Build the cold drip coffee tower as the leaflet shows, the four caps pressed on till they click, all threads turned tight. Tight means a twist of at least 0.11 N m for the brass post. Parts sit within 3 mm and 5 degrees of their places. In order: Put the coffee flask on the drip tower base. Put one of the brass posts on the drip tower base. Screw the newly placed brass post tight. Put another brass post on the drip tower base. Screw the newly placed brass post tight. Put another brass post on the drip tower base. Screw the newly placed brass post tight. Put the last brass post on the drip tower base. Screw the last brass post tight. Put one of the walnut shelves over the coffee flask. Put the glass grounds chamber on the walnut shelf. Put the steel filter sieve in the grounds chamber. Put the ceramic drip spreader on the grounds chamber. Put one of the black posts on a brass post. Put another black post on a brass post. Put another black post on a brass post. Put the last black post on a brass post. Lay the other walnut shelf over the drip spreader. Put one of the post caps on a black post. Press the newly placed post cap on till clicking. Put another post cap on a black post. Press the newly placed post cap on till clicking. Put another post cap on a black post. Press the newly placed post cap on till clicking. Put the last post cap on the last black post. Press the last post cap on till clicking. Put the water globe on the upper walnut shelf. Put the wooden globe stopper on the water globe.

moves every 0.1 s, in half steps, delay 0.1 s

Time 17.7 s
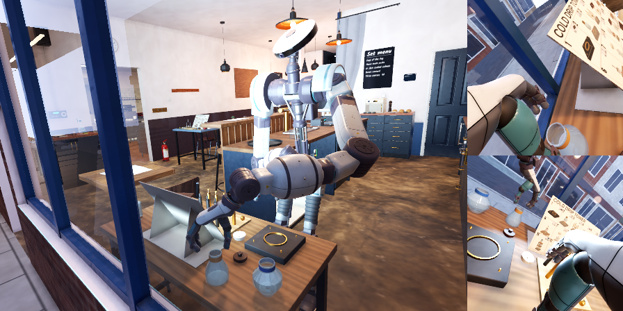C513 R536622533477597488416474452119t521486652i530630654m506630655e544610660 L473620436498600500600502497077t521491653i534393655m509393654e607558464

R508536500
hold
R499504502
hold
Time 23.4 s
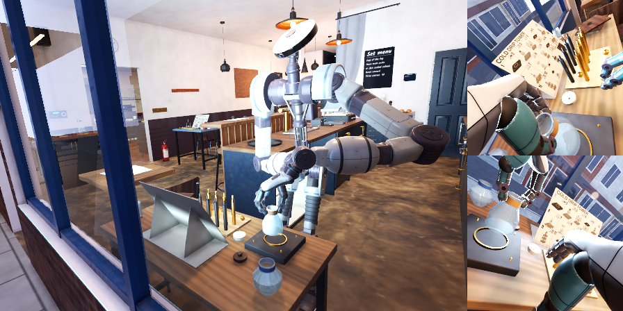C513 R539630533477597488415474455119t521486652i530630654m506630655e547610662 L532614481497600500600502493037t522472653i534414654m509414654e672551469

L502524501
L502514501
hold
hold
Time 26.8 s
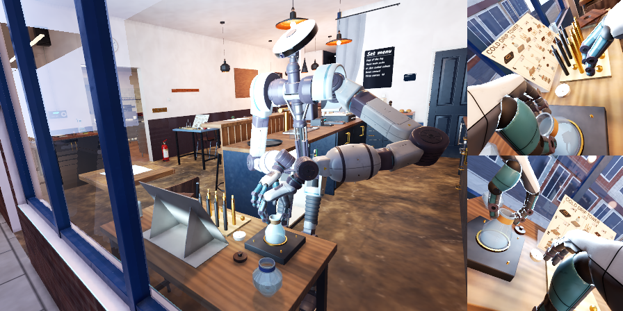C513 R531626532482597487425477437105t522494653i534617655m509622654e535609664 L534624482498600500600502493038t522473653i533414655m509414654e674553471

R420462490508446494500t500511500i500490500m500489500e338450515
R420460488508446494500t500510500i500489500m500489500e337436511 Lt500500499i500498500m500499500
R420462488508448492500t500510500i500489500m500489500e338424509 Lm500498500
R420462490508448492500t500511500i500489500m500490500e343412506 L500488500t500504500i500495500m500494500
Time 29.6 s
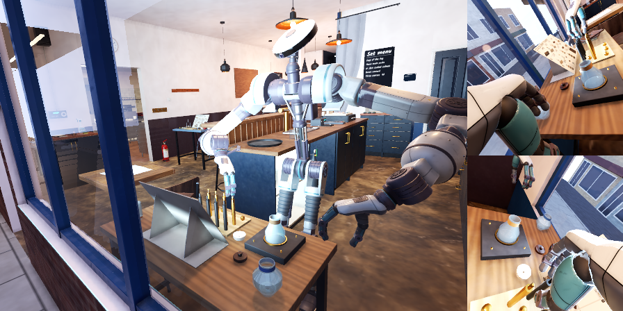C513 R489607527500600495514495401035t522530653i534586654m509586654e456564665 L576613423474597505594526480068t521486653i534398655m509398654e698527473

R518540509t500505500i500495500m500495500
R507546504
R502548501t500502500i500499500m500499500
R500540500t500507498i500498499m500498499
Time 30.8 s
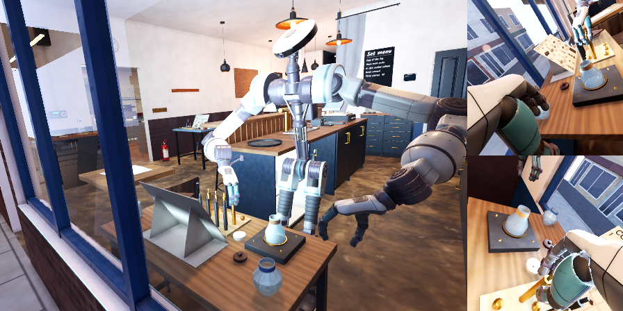C513 R492620528501600495514495401017t522539653i534577655m509577655e461569668 L576613423475597505594526480068t521486653i534398655m509398654e698527473

Rt500504500i500495500m500495500
Ri500494500m500495500
Rt500499500i500494500m500495500
Rt500503499i499498499m500499499
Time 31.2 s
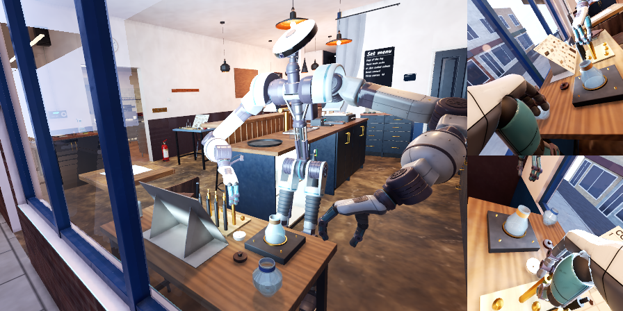C513 R492620528501600495514495401009t522541653i534570655m509571655e461569668 L576613423475597505594526480068t521486653i534398655m509398654e698527473

Rt501511497i499497498m500497498
Rt501518494i499496497m500495496
Rt501518494i499493497m499493496
Rm499492497
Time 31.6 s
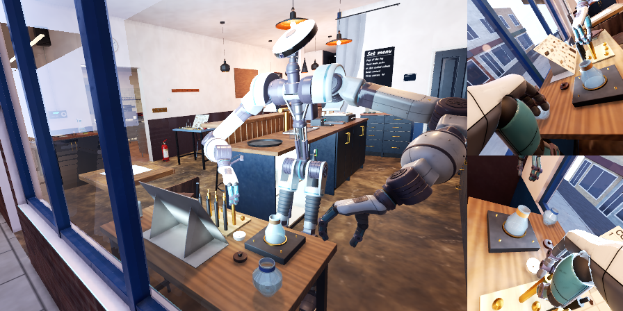C513 R492620528501600495514495401006t522544652i534571654m509571654e461569668 L576613423475597505594526480068t521486653i534398655m509398654e698527473

Ri498492498
hold
Rt501515495m500492496
hold
hold
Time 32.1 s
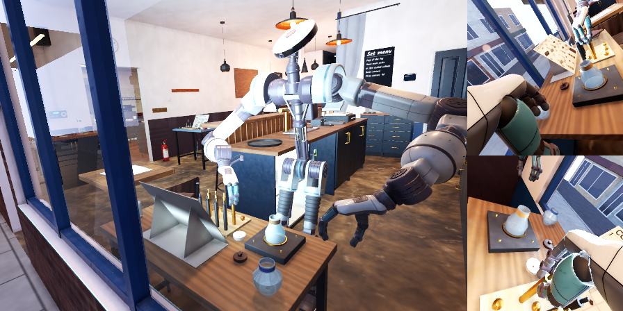C513 R492620528501600495514495401006t522544652i534570655m509571654e461569668 L576613423475597505594526480068t521486653i534398655m509398654e698527473

hold
hold
R500484500
R500468500
R499452498500498500500
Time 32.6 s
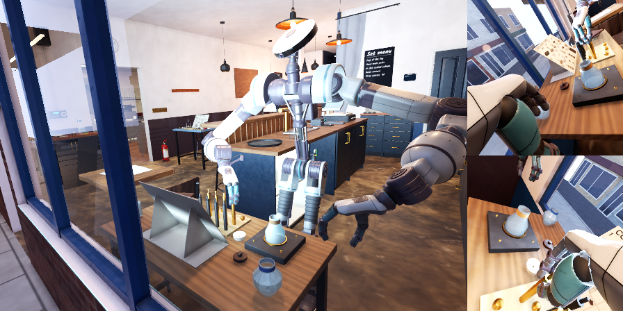C513 R492619528501600495514495401006t522544652i534570655m509571654e461569668 L576613423475597505595526480068t521486653i534398655m509398654e698527473

R500446492500492500500
R501452473500476500500
R503464453502458501500
R503478438502446499500
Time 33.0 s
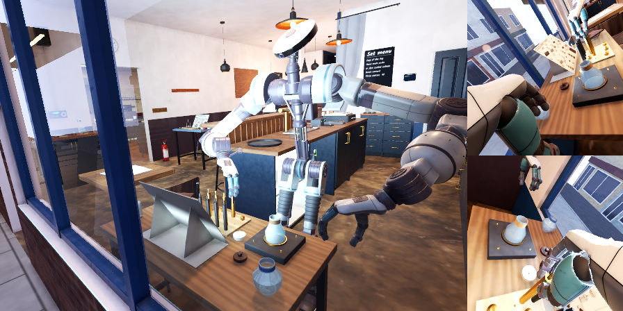C513 R492608526500600495522495403006t522544652i534570655m509571654e456565663 L576612423474597505594526480068t521486653i534398655m509398654e698527473

R505490431501442498500
R505496431501442498500
R504496433501440498500
R506494433501440498500
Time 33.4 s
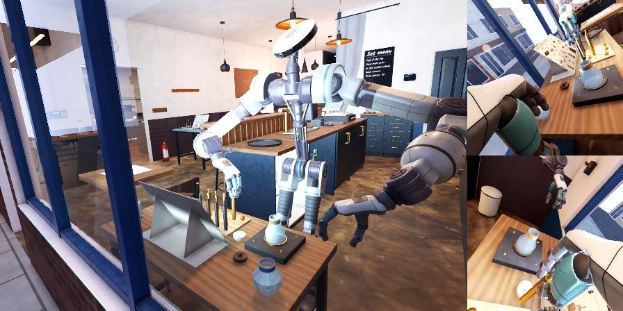C513 R493606512502600496560496420006t522544652i534570655m509571654e451563643 L576613422475597505595526480068t521486653i534398655m509398654e698527473

R508496434500442500500
R510498434500442500500
R515498438502442501500
R519496441502442501500
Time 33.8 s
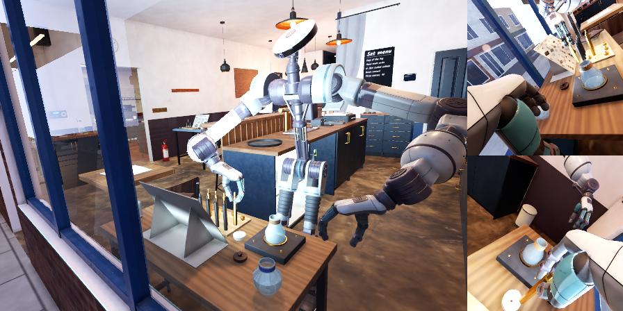C513 R495605498504600497589495454006t522544652i534570655m509571654e451562618 L576613423475597505595526480068t521486653i534398655m509398654e698527473

R524496444500440500500
R527496447499440502500
R531496448501442502500
R536496452501442502500
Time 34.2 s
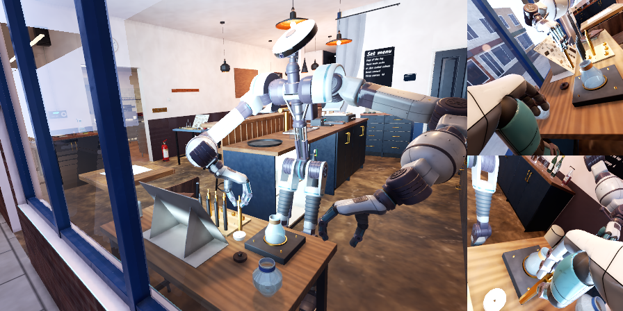C513 R500604486506600499600494498006t522544652i534570655m509571654e456559592 L576613423475597505595526480068t521486653i534398655m509398654e698527473

R541496455501442502500
R547496459501442502500e542450395
R551496460501442502500e533424397
R552496463499442502500e534412399
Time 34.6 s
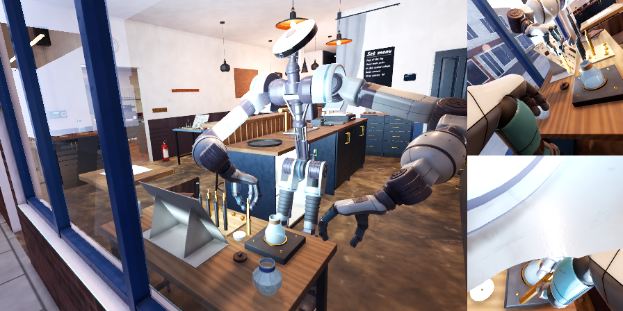C513 R508604476505600502591494541006t522544652i534570655m509571654e466551568 L576613423475597505595526480068t521486653i534398655m509398654e698527473

R555498466499442502500e549422406
R559496469499442502500e561430409
R560496469499440502500e572448418
R559496469499440502500e580466427
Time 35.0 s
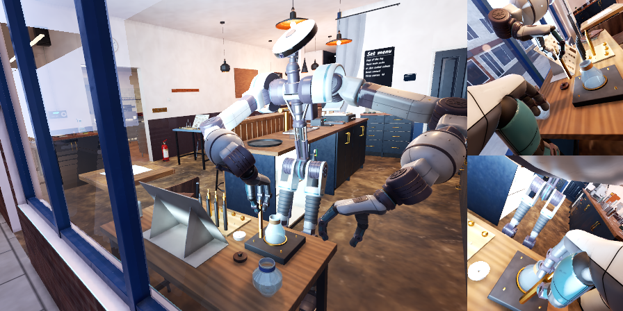C513 R520603468504600503564495576006t522544652i534570655m509571654e476534547 L576613422475597505595526480068t521486653i534398655m509398654e698527473

R559498469499442502500e585478434
R554502471499448502500e581484446
R546508477499456502500e572490458
R531518486499472502500e551498475
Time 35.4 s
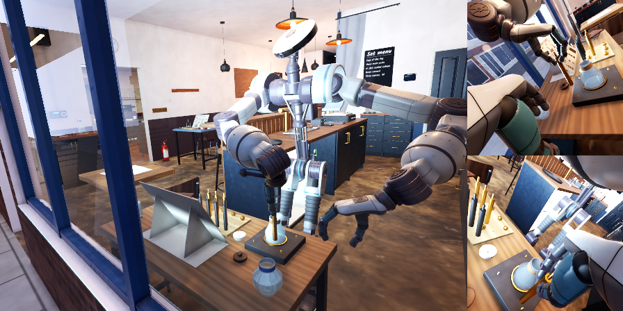C513 R532603462502600505526495596006t522544652i534570655m509571654e493528533 L576613422475597505595526480068t521486653i534398655m509398654e698527473

R516526494499486502500
R504530499
R500526500
R500516500
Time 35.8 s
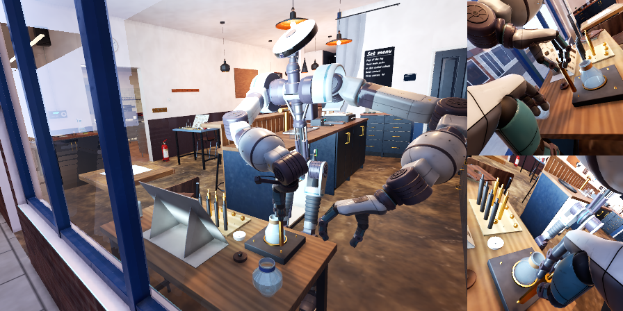C513 R536609460501600505512495599006t522544652i534570655m509571654e502530529 L576613423475597505595526480068t521486653i534398655m509398654e698527473

hold
hold
hold
R499506504
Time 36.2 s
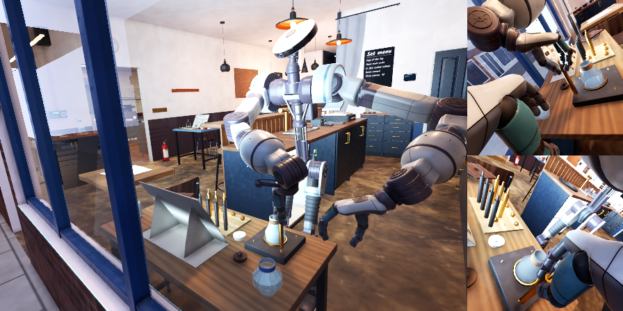C513 R536610459500600505512495599006t522544652i534570655m509571654e502530529 L576613422474597505594526480068t521486653i534398655m509398654e698527473

R498510506
R498512506
R501510502
R501508502
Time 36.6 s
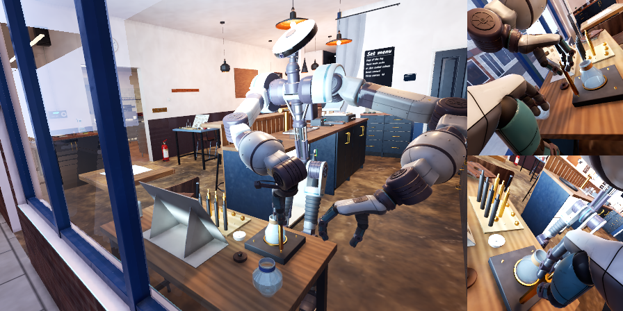C513 R536612460500600505512495599006t522544652i534570655m509571654e502531530 L576613423475597505594526480068t521486653i534398655m509398654e698527473

R502508501
R500508500
R500508500
R498508499
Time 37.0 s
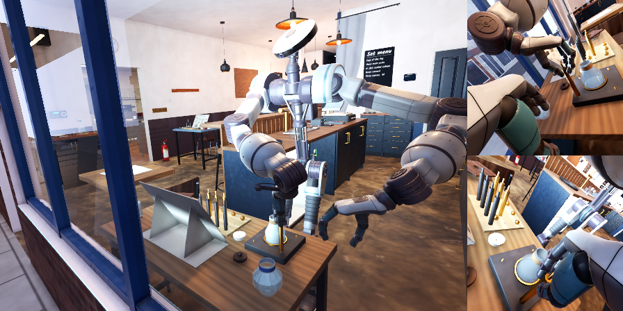C513 R536614461501600505512495599006t522544652i534570655m509571654e502533530 L576613423475597505594526480068t521486653i534398655m509398654e698527473

R500508500
R500504500
hold
hold
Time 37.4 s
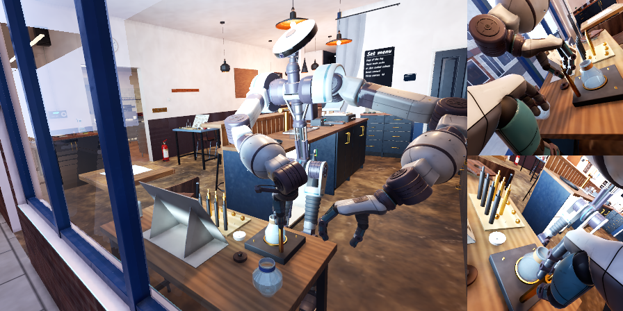C513 R536615460500600505512495599006t522542653i533568654m509570653e503533530 L576613422475597505594526480068t521486653i534398655m509398654e698527473

hold
R499500502t502518494i499494497
R500500500500506500500
R500500500500544500500e478510513
R501500502500586500500
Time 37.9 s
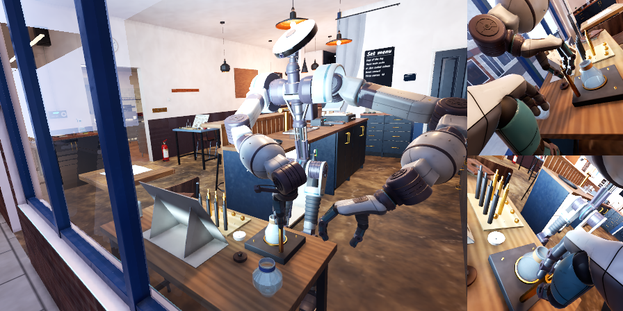C513 R536615460500600504518496598006t522543653i534569654m509570654e503533530 L576613423475597505594526480068t521486653i534398655m509398654e698527473

R499500504501606498500e420536555
R499500504499608498500
R501500504499608498500e399544588
R501500504499610496500
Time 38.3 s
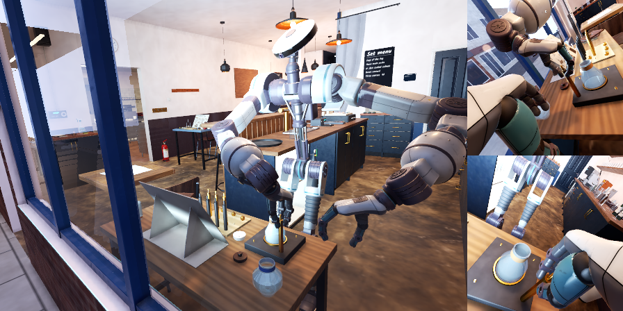C513 R536615460502600503581497558006t522543652i534569654m509570653e489539540 L576613422474597505594526480068t521486653i534398655m509398654e698527473

R501500502499608496500e405540604
R503500503497604497500
R503500503497594497500
R504498501497584495500
